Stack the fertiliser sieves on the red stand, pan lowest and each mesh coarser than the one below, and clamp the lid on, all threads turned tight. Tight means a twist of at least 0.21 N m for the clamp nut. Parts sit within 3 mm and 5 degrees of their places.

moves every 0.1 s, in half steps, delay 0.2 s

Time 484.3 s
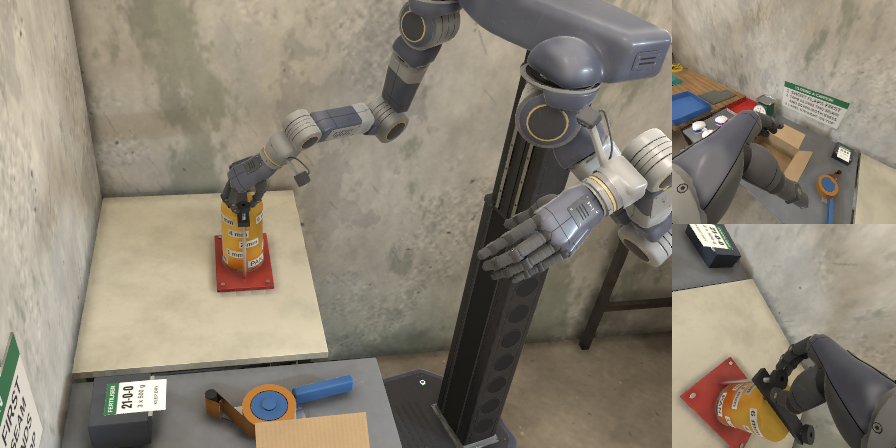C536 R460722576487595528409499459024t515526624i523566625m507565625r490543556l478542551e541690630 L567643450435571527549511587096t515512623i521394624m504394625r487393622l472396602e650668495

R502512501
R502514501
R502514501
hold
hold
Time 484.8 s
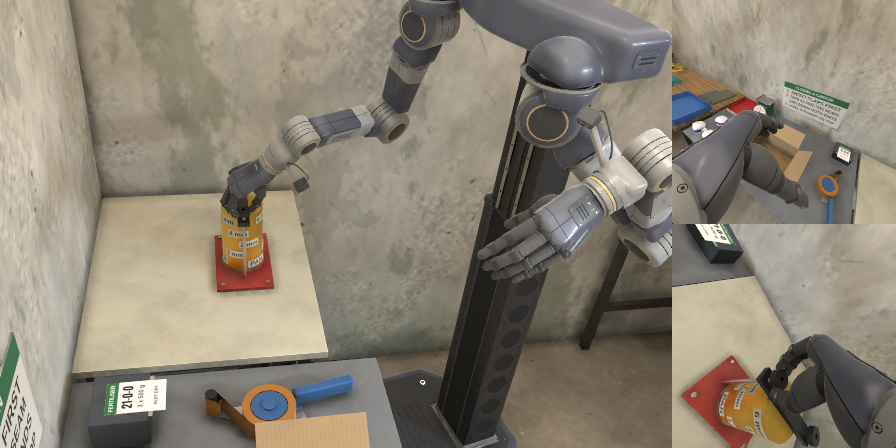C536 R460726576487595529409500460024t515526624i523566625m507565625r490543556l478542551e542690630 L567643450435571527549511587096t515512623i521394624m504394625r487393622l472396602e650668495

Rt502511497i499494498m499496499
Rt501504500i500498500m500499500
Rt500499500i500501500m500501500
Rt500498500i500502500m501502500
Rt500497500i500503500m500503500
Rt500496500i500504500m500504500
Rt500494500i500507500m500508500r500498504l500499504
Rt500497500l500499503
Rm500504500r500498507l501498506
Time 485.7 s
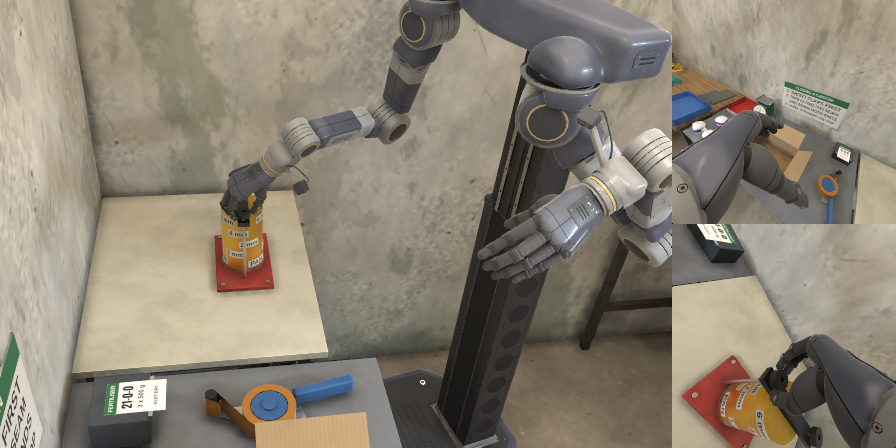C536 R460727576487595529409500459031t515522625i523569626m507568626r490543556l478542551e542690630 L567643450435571527549511587096t515512623i521394624m504394625r487393622l472396602e650668495

Rm499501500r500500504l500499503
Rr500500504l500500503
R501498503l500500502
R501498503498498499500r500500502l501499502
R500498504490492494500r500500502l501500501
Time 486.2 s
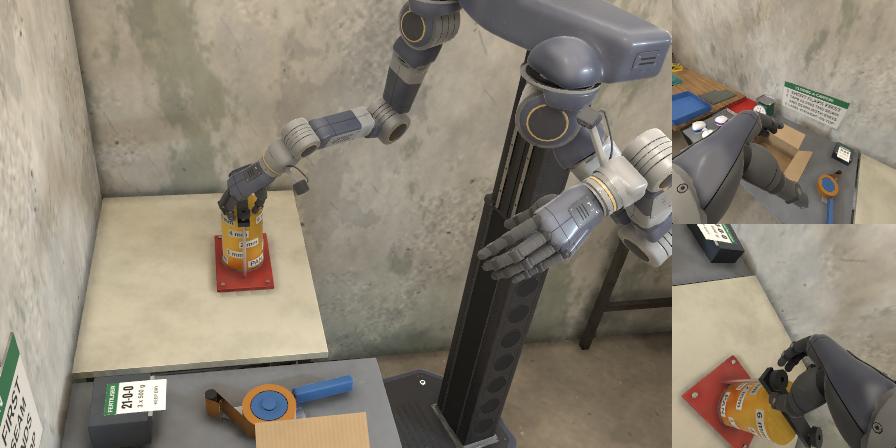C536 R460727576487595529409500459040t515519625i523574625m506574626r490541563l478540557e542690630 L567643450435571527549511587096t515512623i521394624m504394625r487393622l472396602e650668495

R501498506481486488500l501500501
R500498507477482488500r500499501l500500501
R500500507475482487500e495486537
R497500508474482486500
R498498506475478487500
